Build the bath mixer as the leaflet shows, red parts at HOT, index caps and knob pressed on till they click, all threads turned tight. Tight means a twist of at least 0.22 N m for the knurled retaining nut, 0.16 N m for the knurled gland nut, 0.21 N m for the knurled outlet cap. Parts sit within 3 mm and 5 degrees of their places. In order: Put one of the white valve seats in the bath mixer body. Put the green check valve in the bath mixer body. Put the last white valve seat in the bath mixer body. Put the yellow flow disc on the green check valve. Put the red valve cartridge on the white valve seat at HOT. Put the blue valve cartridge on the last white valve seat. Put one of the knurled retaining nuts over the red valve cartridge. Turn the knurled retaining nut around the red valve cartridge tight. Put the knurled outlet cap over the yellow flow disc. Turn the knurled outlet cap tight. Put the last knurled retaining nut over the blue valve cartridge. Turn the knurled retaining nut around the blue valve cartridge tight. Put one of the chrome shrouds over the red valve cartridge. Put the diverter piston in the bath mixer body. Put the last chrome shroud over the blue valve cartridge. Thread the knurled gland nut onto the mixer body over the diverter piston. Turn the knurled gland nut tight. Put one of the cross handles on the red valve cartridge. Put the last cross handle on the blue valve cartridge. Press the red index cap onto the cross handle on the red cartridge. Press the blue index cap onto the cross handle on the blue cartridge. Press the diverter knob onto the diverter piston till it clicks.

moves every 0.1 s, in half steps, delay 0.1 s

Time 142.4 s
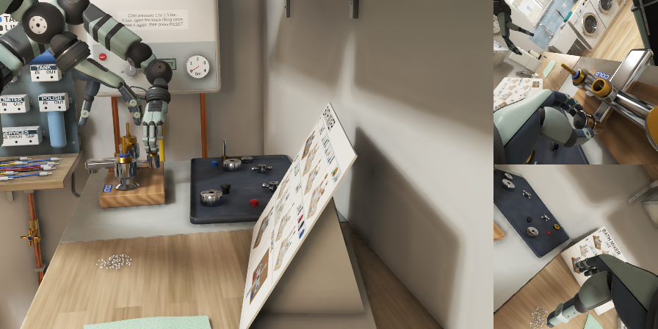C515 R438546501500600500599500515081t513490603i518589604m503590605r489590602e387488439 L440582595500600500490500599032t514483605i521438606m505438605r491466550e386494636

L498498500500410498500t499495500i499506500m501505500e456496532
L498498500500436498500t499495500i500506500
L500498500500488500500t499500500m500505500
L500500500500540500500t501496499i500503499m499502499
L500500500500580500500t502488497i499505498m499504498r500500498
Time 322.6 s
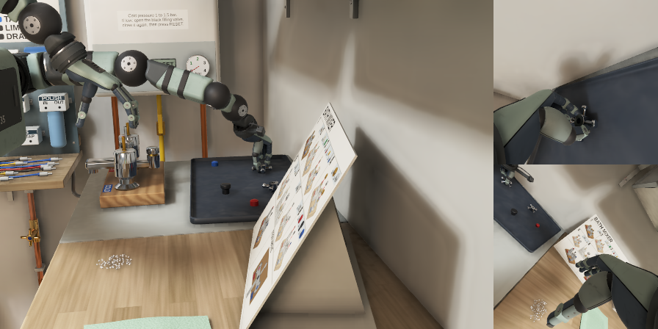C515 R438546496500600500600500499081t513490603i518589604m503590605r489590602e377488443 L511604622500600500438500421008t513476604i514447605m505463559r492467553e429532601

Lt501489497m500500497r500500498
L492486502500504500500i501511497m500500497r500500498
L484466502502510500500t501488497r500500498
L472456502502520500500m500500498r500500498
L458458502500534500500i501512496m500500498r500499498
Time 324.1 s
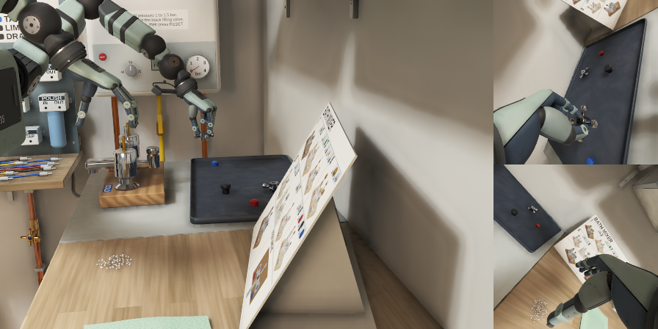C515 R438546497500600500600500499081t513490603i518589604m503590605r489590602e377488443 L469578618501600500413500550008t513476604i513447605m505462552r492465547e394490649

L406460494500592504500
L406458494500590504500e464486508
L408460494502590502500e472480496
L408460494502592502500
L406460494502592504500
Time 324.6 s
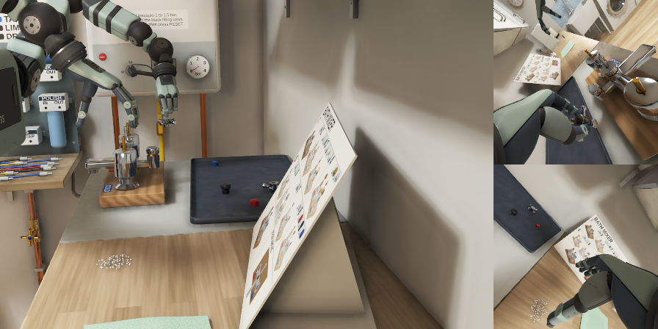C515 R438546497501600500600499499081t513490603i518589604m503590605r489590602e378488443 L444567616501600500481500598008t513475604i513447605m505462552r492465547e380486654

L408462494502588504500
L416470496502582504500
L428480496502570504500
L448498498502550504500
L470514500502530502500
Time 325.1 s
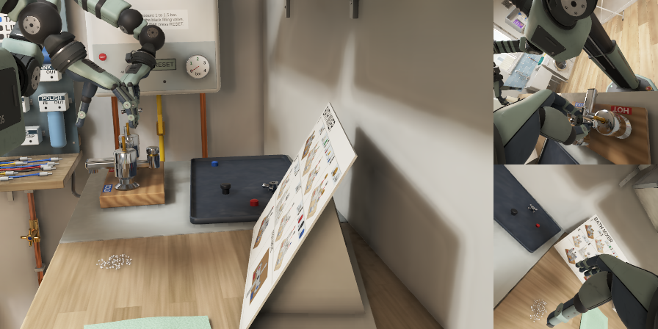C515 R438546497501600500600499499081t513490603i518589604m503590605r489590602e378488443 L423560614501600500552500585008t513475604i513447605m505462552r492465547e376475642

L486512502500512502500
hold
hold
hold
hold
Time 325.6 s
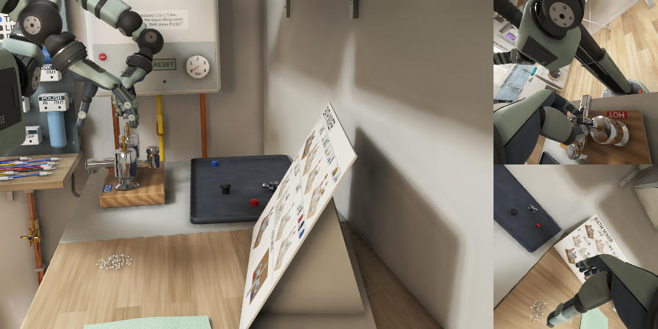C515 R438546497500600500600500499081t513490603i518589604m503590605r489590602e378488443 L420562615500600500559500580008t513475604i513447605m505462552r492465547e378473638

hold
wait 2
L498500500
L500500498
hold
hold
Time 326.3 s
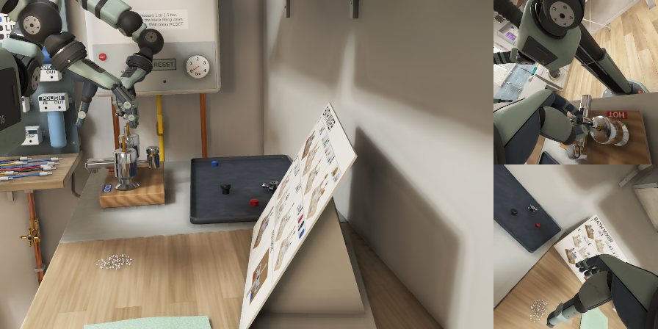C515 R438546497501600500600499499081t513490603i518589604m503590605r489590602e378488443 L421562614500600500559500581008t513475604i513447605m505462552r492465547e378473638

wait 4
L498500500500502500500
L498500500498502502500
L498502500496502502500
L498506502
L498510502
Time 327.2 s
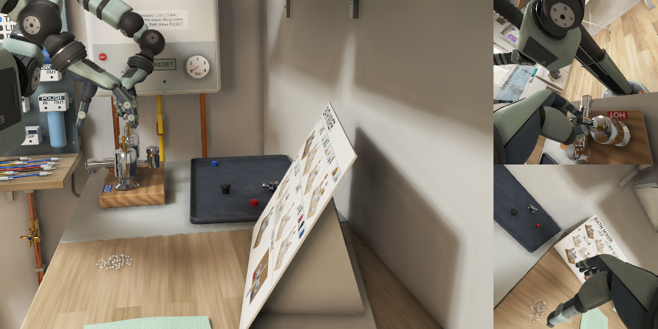C515 R438546497501600500600499499081t513490603i518589604m503590605r489590602e378488443 L421562614499600499560502580008t513475604i513447605m505462552r492465547e379473638

L498510500
L496510498
L496510500
L498510500
L498510500
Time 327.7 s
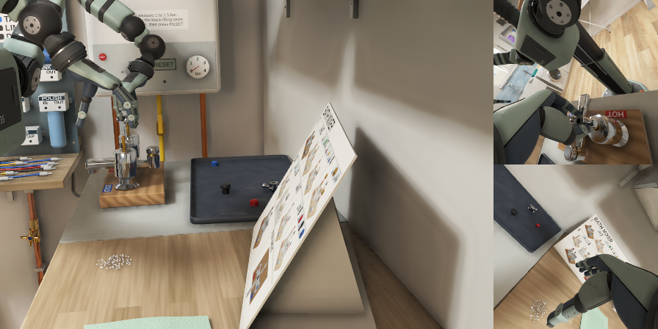C515 R438546497501600500600499499081t513490603i518589604m503590605r489590602e378488443 L421565614499600498560502580008t513475604i513447605m505462552r492465547e381474638

L498510500
L498510500
L498510500
L498510500
L498508500
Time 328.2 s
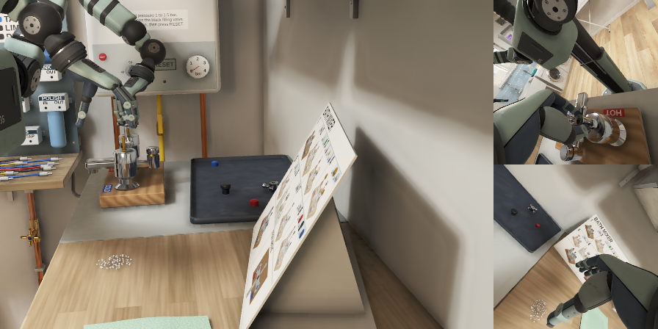C515 R438546497501600500600499499081t513490603i518589604m503590605r489590602e378488443 L421569615499600498560502580008t513475604i513447605m505462552r492465547e383475638

L498508500
L498510500
L498510500
L498510500
hold
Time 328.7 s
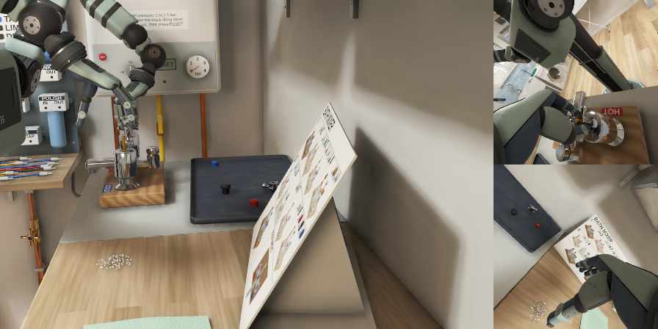C515 R438546497501600500600499499081t513490603i518589604m503590605r489590602e378488443 L421572615498600498560502580008t513475604i513447605m505462552r492465547e385476638

hold
hold
L498500500t501492498i502508497r500499500
Lt500499500i500501500r500499500
Lt500501500i500499500r500501500
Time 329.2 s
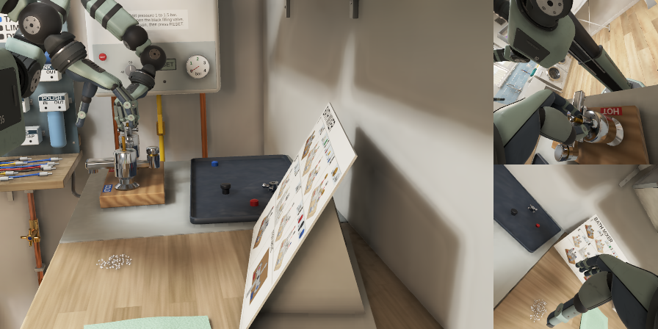C515 R438546497501600500600499499081t513490603i518589604m503590605r489590602e378488443 L421572615499600498560502580008t513475604i513447605m505462552r492465547e385476638

Lr500501500
Lt500501500i500499500
Lt500501500
Lt500503500i500497500
Li500497500
hold
Li500498500m500501504r500501504
Lm500501505
L498498498m500500505r500501505
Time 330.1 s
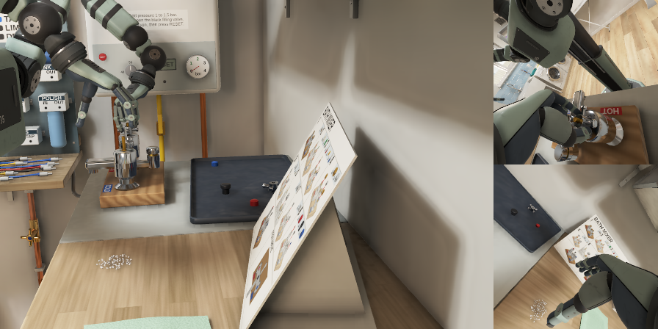C515 R438546497500600500600500499081t513490603i518589604m503590605r489590602e378488443 L421572615499600498560502580015t512480604i513441605m505463554r492466549e386476638

Lm500500505r500500505
L498498500m500500505
Lm500500502
Lm500500502
hold
L500492498500498500500
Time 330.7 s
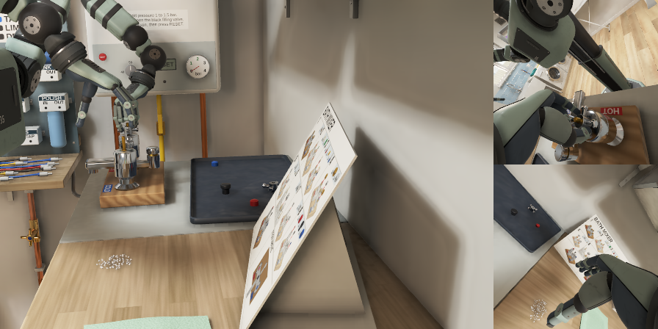C515 R438546497501600500600499499081t513490603i518589604m503590605r489590602e378488443 L421572614499600498560502580016t512480604i513441605m505463561r492466555e386476638

L504472496500494500500m500500501
L522464492500480500500t500502500i500498500
L554474480502452500500
L582492470502430500500e510544552
L600512466500418500500
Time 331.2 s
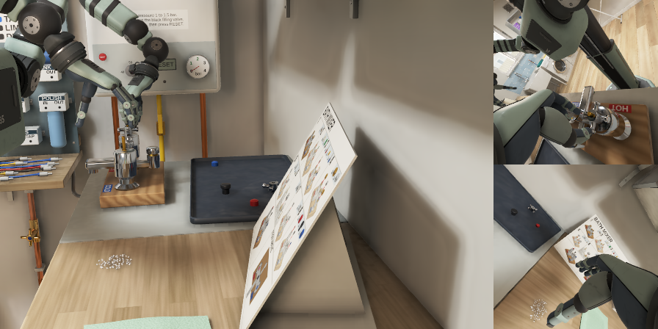C515 R438546496501600500600499499081t513490603i518589604m503590605r489590602e377488443 L427567612499600499545501589017t512481604i513439606m506463562r492466555e383478642

L606526464500414500500
L606532462500412500500
L606532460500412498500
L604530460502412498500
L604532460502412498500
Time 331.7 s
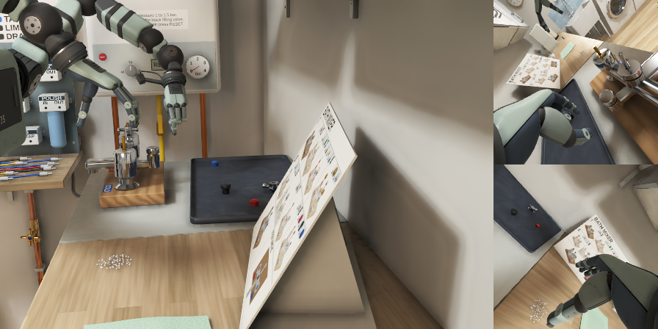C515 R438546497500600500600500499081t513490603i518589604m503590605r489590602e378488443 L456573603498600499467500594018t512482604i513439606m506463562r492466555e393489648

L606534460502412498500
L606534460502412496500
L606532460502412496500
L606532460502412498500
L608534458502412498500
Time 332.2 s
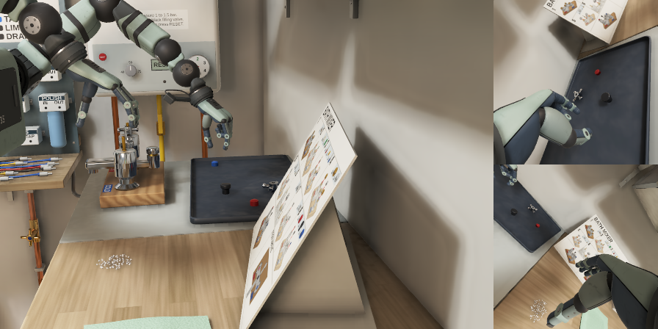C515 R438546497501600500600499499081t513490603i518589604m503590605r489590602e377488443 L485582593498600500408498539018t512482604i513439606m506463562r492466555e411493630

L598534460502418496500
L578530466502432496500
L562526474500444498500
L546526480500458498500
L530530486502472498500
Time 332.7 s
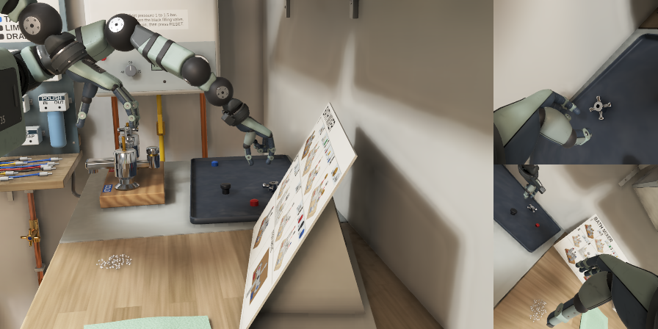C515 R438546496501600500600499499081t513490603i518589604m503590605r489590602e377488443 L510591584499600500405499470018t512482604i513439606m506463562r492466555e426512598

L516520490502484498500
hold
L496500502500500498500
hold
hold
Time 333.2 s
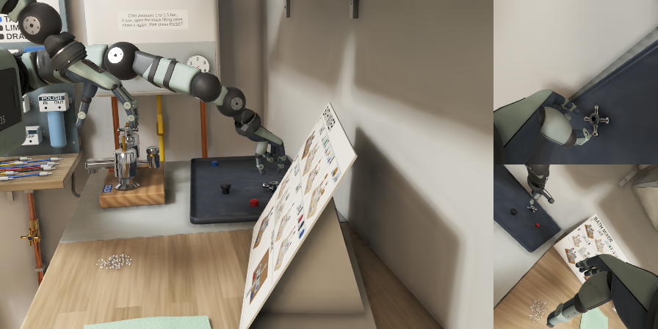C515 R438546496501600500600499499081t513490603i518589604m503590605r489590602e377488443 L515595581499600500410500457018t512482604i513439606m506463562r492466555e427526587

hold
hold
hold
hold
L494498504
hold
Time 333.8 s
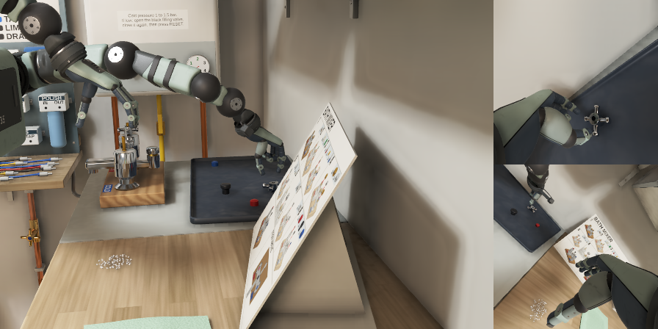C515 R438546496500600500600500499081t513490603i518589604m503590605r489590602e377488443 L515595581500600500410500457018t512482604i513439606m506463562r492466555e427526587

L494498504
hold
hold
hold
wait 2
L502514496
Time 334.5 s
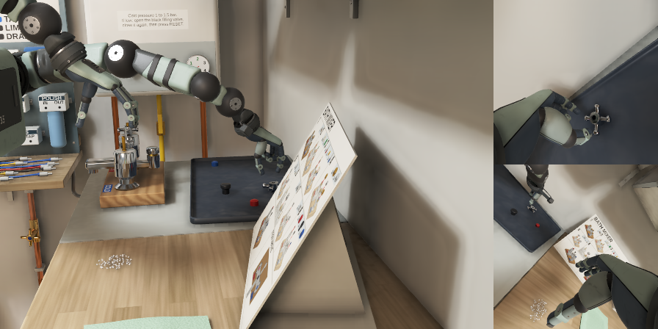C515 R438546496501600500600499499081t513490603i518589604m503590605r489590602e377488443 L515595582500600500410500457018t512482604i513439606m506463562r492466555e427525588

L508530488500498500500
L506536488
L502530494t500499500i500502500
L498518500t500495500i500506500
L494508502498500498500
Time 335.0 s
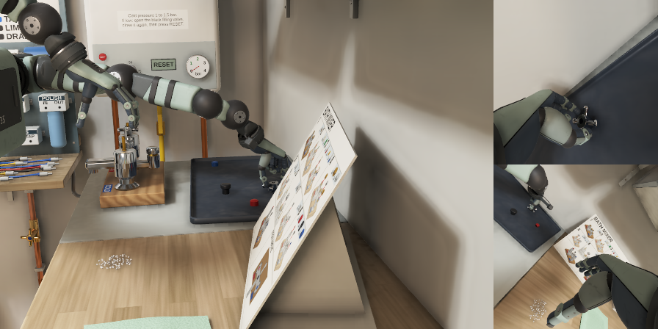C515 R438546496500600500600500499081t513490603i518589604m503590605r489590602e377488443 L517603579499600501410500456018t512482604i513440606m506463562r492466555e426538582

Li500506500
Lt500497500i500506500
Lt500497500i500506500
Lt500499500i500503499
Lt501495499i501506498m500500499r500500499
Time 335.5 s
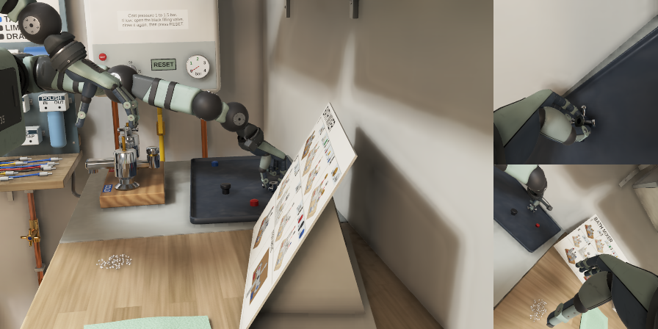C515 R438546496501600500600499499081t513490603i518589604m503590605r489590602e377488443 L517603579500600500410500456010t512477604i513446606m506463562r492466555e426539582

Lt501492498i502508497m500500497r500500497
hold
Lt501490498i501509498m500500497
Lm500500497r500500498
Lr500500498
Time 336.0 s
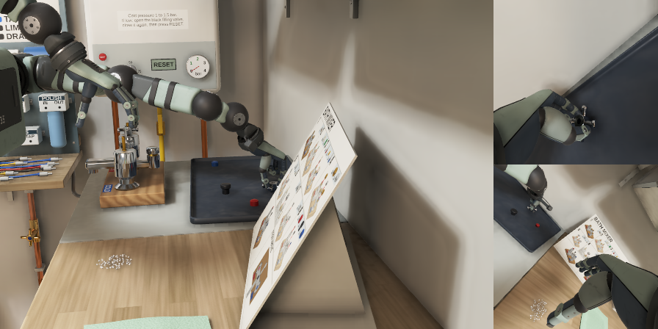C515 R438546496501600500600499499081t513490603i518589604m503590605r489590602e377488443 L517604579500600500410500456009t513477604i513447606m506463559r492466552e426539582

Li501510497m500500497r500500498
Lr500500498
L494498504t501490497m500500497r500500498
Li502511497r500499498
Lt501489497m500500498
Li502511496m500499498
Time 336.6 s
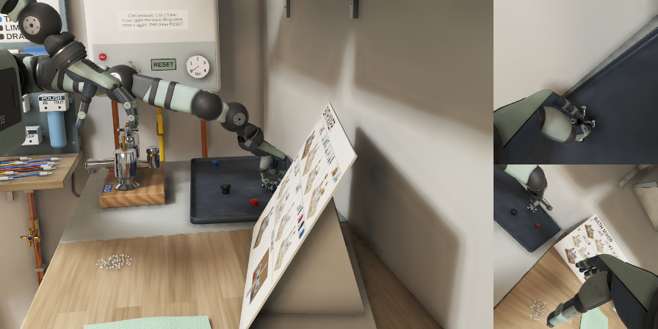C515 R438546496501600500600499499081t513490603i518589604m503590605r489590602e377488443 L517603579500600500410500456008t513476604i513448606m506463554r492466549e426539582

Lr499499499
Lt501488497
L490488506500502500500i502512496
L484468506500508500500
L474458506500516500500
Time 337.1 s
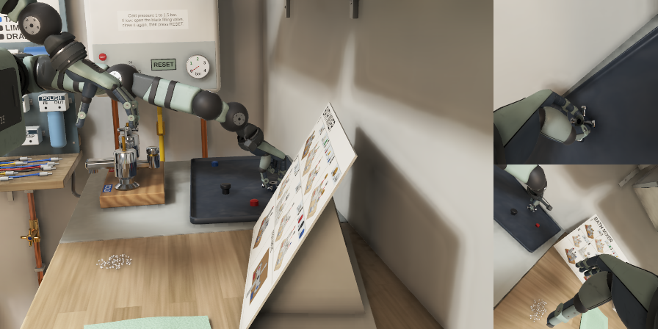C515 R438546496500600500600500499081t513490603i518589604m503590605r489590602e377488443 L517603580500600500410500457009t513476604i513448605m506462553r491464547e427537583

L460460502500528500500t501487496i501513496
L452462498500536500500t501486495i501514495
L450464496500540502500
L436464496502552502500t501486496
L418462494500566502500
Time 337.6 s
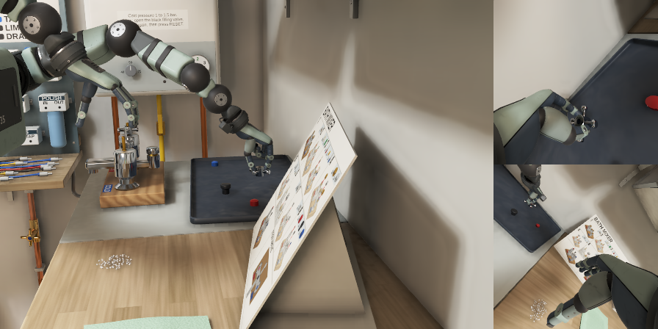C515 R438546496501600500600499499081t513490603i518589604m503590605r489590602e377488443 L507592579500600500402500482008t513476604i513448605m506462552r491464547e426511601

L402458494500578502500
L394456494500586502500
L394456494500588502500e450460586
L394456492500588502500e452472574
L396456490500588502500
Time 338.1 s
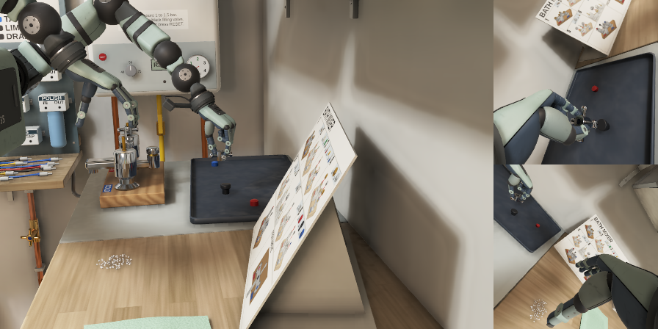C515 R438546496501600500600499499081t513490603i518589604m503590605r489590602e377488443 L482580576501600500415500553008t513476604i513448605m506462552r491464547e413493625

L396456492500588502500
L394456492502590502500
L394456492502590504500
L396456490502588504500
L396458492502588502500e480482500
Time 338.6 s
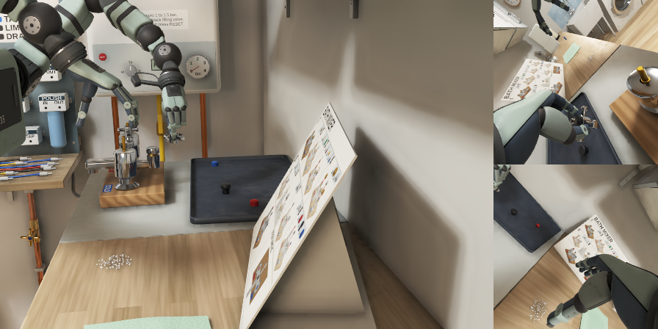C515 R438546497500600500600500499081t513490603i518589604m503590605r489590602e377488443 L454568573501600500482500598008t512476604i513448605m506462552r491464547e401485635

L402462492502584502500e484484494
L412470494502576504500
L430486496502560504500
L454506496500540502500
L474514498500520502500
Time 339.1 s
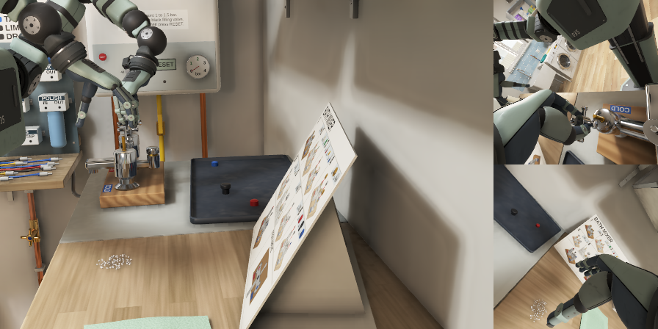C515 R438546496501600500600500499081t513490603i518589604m503590605r489590602e377488443 L430559571501600500552500586008t512476604i513448605m506462552r491464547e396480633

L490508502500508502500
L496502504
hold
hold
hold
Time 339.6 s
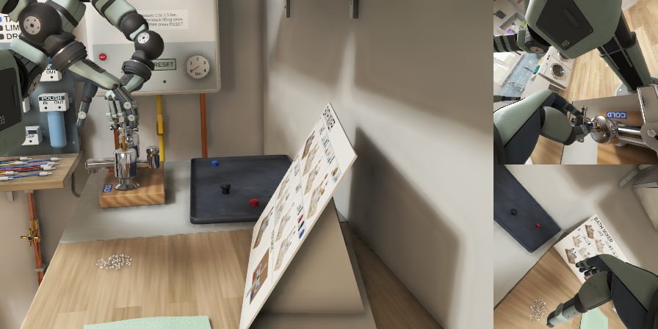C515 R438546497500600500600500499081t513490603i518589604m503590605r489590602e377488443 L427562571500600500560500580008t512476604i513448605m506462552r491464547e396479631

hold
hold
L502500498
hold
hold
hold
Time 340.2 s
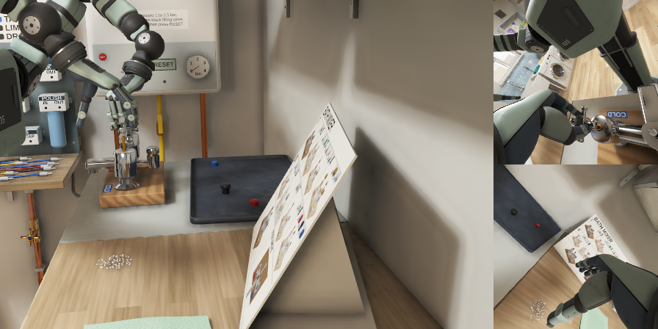C515 R438546496501600500600499499081t513490603i518589604m503590605r489590602e377488443 L427562570500600500560500580008t512476604i513448605m506462552r491464547e397480631

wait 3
L498500500
L498500500500498500500
L498504500
L498508500
L498510502
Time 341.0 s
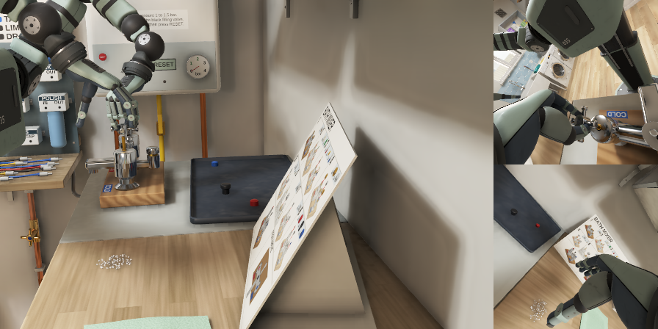C515 R438546496501600500600499499081t513490603i518589604m503590605r489590602e377488443 L427563570500600500559500581008t512476604i513448605m506462552r491464547e397480631

L498510502
L498510500
L498510500
L498510502
L498510502
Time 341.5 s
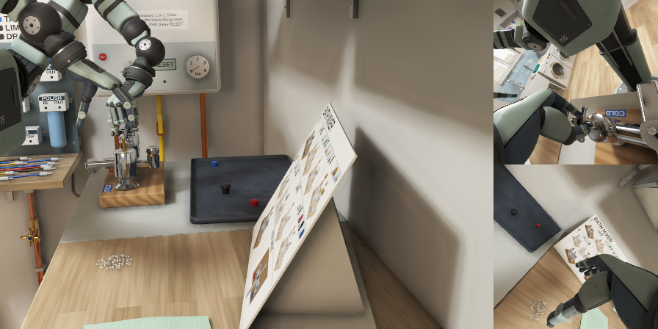C515 R438546496501600500600499499081t513490603i518589604m503590605r489590602e377488443 L427566570500600500559500581008t513476604i513448605m506462552r491464547e399481630

L498510500
L498510500
L498510500
L498510500
L498510500
